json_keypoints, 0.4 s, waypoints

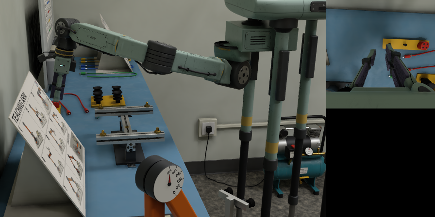R 857 -35 964, 22 0 -98, 4 -100 0, 26. Base. Camera 740 1611 1452, -15 -94 -32, -99 16 1
{"arm": {"points": [830.7, -35.5, 1081.5, 855.9, -12.1, 964.3, 857.5, -57.9, 964.4]}, "base": [0.0, 0.0, 0.000]}

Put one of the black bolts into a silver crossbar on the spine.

{"arm": {"points": [868.0, -68.8, 1060.6, 869.6, -46.2, 940.6, 871.5, -92.0, 940.7]}}
